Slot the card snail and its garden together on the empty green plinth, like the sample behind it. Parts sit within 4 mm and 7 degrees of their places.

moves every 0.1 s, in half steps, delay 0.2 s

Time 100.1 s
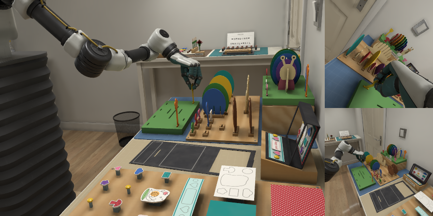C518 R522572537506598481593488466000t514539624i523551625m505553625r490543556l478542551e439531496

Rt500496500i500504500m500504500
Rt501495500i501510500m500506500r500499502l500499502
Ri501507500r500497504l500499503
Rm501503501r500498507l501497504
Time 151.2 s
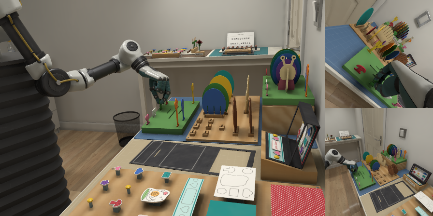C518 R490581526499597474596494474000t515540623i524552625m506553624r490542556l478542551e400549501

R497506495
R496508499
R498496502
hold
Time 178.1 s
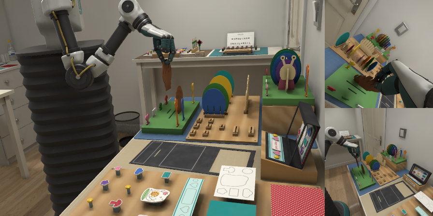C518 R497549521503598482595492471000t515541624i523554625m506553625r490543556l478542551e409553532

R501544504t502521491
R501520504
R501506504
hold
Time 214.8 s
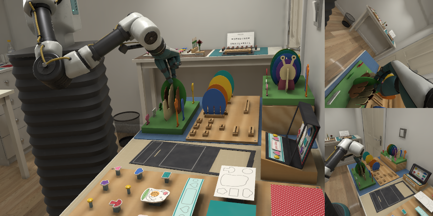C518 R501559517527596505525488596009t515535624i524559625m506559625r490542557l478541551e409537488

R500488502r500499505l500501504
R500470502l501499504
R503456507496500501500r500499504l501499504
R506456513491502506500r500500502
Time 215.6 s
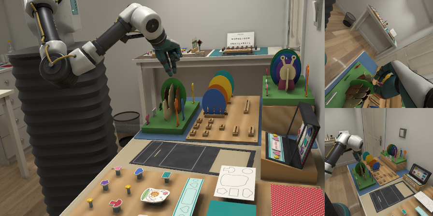C518 R502552519522597499528494596013t515533624i524561626m506561625r490540566l479539559e417540495

R501502504
hold
hold
hold
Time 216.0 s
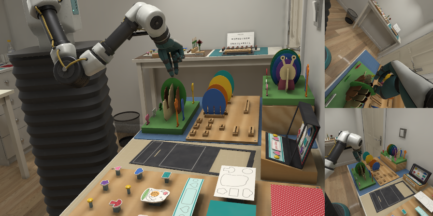C518 R503554521519598494529500596013t515533624i524561626m506561625r490540566l479539560e420542500

hold
hold
hold
hold
R500498500
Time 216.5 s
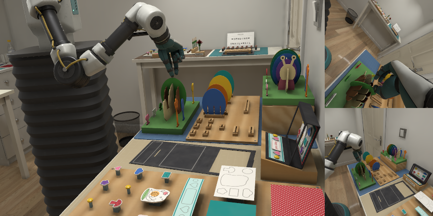C518 R503554521519598494529500596013t515533624i524561626m506561625r490540566l479539560e420542500

R500502500
R500506502
R497508504
R497508504
R498508502
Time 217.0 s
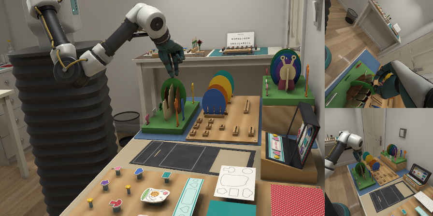C518 R503555521519598494529500596013t514533624i524561626m506561625r490540566l479539560e419542501

R500510502t501500500
R500510502
hold
R499502504
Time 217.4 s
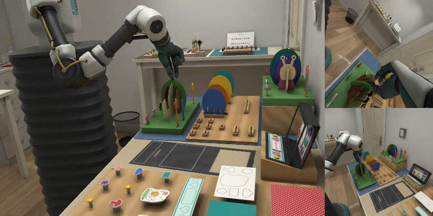C518 R503557521519598494529500596013t515533624i524561626m506561625r490540566l479539560e418543501

hold
hold
R500500502
hold
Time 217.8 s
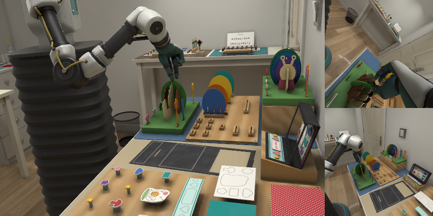C518 R503558521519598494529500596012t515533624i524561626m506561625r490540566l479539560e418543502

hold
R499494504
R501488504t502499501
R501480504
R505476507t500500501
R521482520t499500500
R542492540498500498500
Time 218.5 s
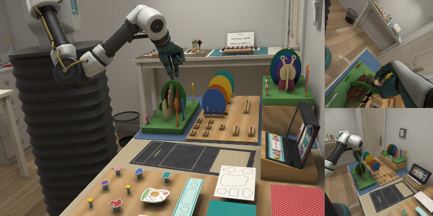C518 R503555521519598494529500596013t516532625i524561626m506561625r490540566l479539560e420542501

R566500560
R580502573498500498500
R590500579
R592500579498500498500
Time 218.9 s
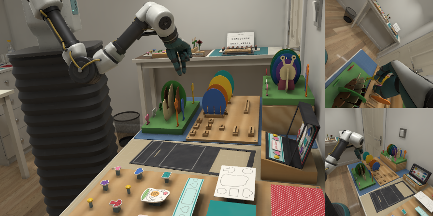C518 R515555531520598494529500596013t515533625i524561626m506561625r490540566l479539560e432543519

R592500579499500496500
R590500579
R590500579499500496500
R590500577499500496500
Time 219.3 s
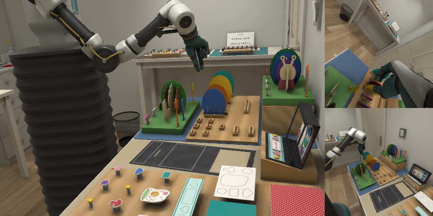C518 R533556546521598494529500596013t515532625i524561626m506561625r490540566l479539560e446535537

R584500574499500496500
R574500564499500496500
R551508546
R532516528
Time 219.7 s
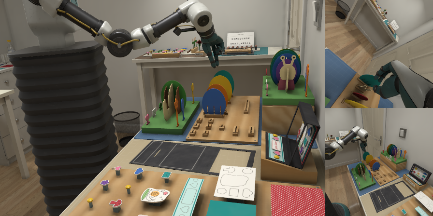C518 R549556560522597493528501596013t515532625i524561626m506561625r490540566l479539560e458522546

R514516511
R505506505
R500500502
hold
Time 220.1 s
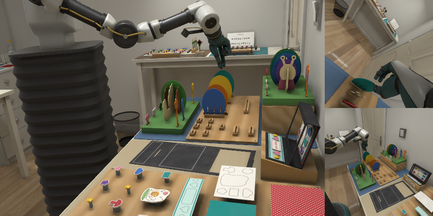C518 R554559563523597493529501596013t515532625i524561626m506561625r490540566l479539560e461518547

hold
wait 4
R496496499
hold
hold
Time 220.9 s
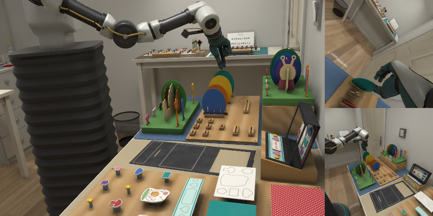C518 R554559563523597493529500596013t515532625i524561626m506561625r490540566l479539560e461518547

hold
R498510502498500500500
R500524502496500499500
R498532502
R500528502
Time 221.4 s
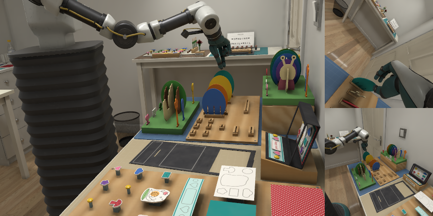C518 R554561563523597492529501596013t515532625i524561626m506561625r490540566l479539560e461518547

R498516502
hold
hold
Rt500507500i500494500m500495500
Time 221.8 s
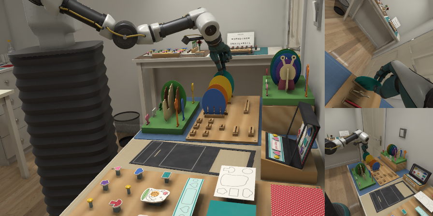C518 R554566563523597491529502596013t515532625i524561626m506561625r490540566l479539560e460518547

hold
Rt500507500i500493500m500494500
Rt500506499i500494499m500494499
Rt500503499i499496499m500495499
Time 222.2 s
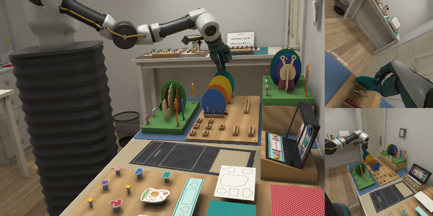C518 R554566563523597491529502596003t515538625i524556626m506557626r490540566l479539560e460518547

Rt500509497i498496498m500498498r500500499l500500499
Rt501517494i498493497m499496497r500500497l501500498
Rt502522491i498491496m499493496l501500497
Rt502520492r500500497
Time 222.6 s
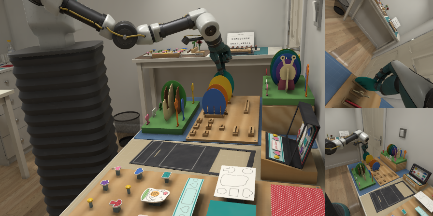C518 R554566563523597491529502596000t515540625i524553626m506554625r490540565l478539559e460518547

Ri497490496r500500497l501501497
R498482502r500500497
R498456502r500500497l500500498
R494424499r500501497l500500498
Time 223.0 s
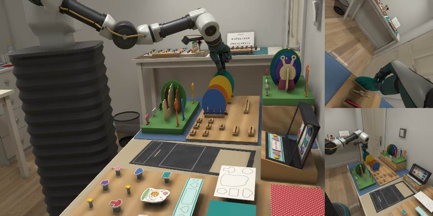C518 R554565563523597491529502596000t515541624i524554626m506554625r490540561l479540555e460518547

R489400494
R475390483r500501498l500501498
R461394469502500500500
R444410451
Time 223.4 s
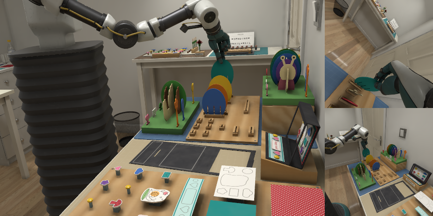C518 R552549561524597491529502596000t515541624i524554626m506554625r490541558l479540553e461518548

R432428437504500501500r500501499l500501499
R421448429504500501500
R414466422504498501500
R410476421504498501500r499501499
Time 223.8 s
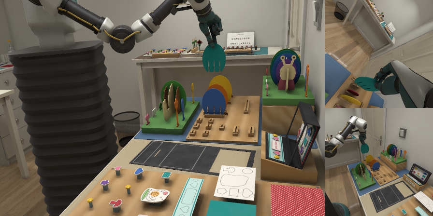C518 R541534550524597493529499596000t515541624i524554626m506554625r490542557l478541551e457524540

R410482421504498501500
R411482419504500501500
R411484419504500501500
R412484422504500501500
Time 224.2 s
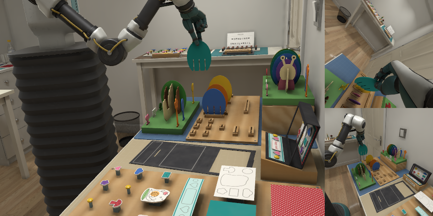C518 R524530535525597496528497596000t515541624i524553626m506554625r490542556l478541551e447533522

R418484427504498501500
R423488432504498501500
R430502439504498501500
R442518451504500501500
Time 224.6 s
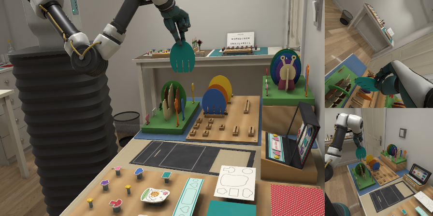C518 R508527520526597498528495596000t515541624i524553626m506554625r490542556l478541551e431531492

R464530473
R483532491502500500500
R498522502
R502510502
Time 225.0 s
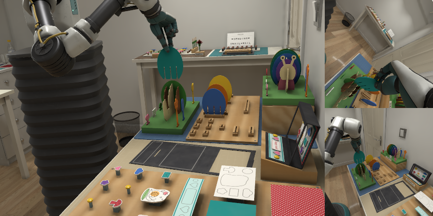C518 R499532513526597500527493596000t515541624i524553626m506554625r490542556l478541551e415524475

R502502502
hold
R500498502
hold
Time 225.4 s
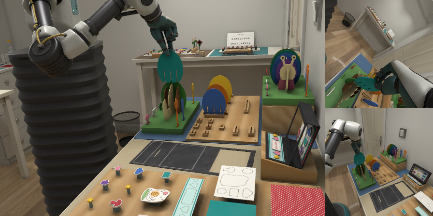C518 R500534513526597500527493596000t515541624i524553626m506554625r490542556l478541551e414524475

hold
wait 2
R501498504
hold
hold
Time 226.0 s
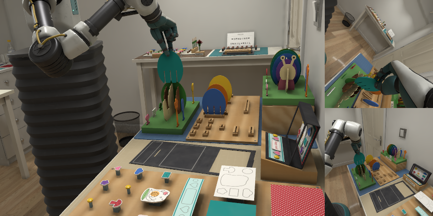C518 R500534513526597500527493596000t515541624i524553626m506554625r490542556l478541551e415524475

hold
R499508504498504500500
R499522504498506502500
R499536504498506502500
R500542502
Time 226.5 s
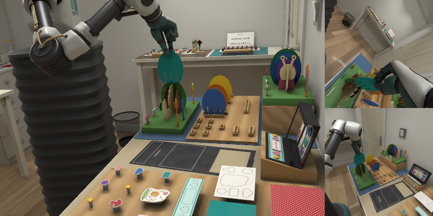C518 R500536514526597499529493596000t515541624i524553626m506554625r490542556l478541551e414526477

R500540502
R498536502
R500524500
R500514500
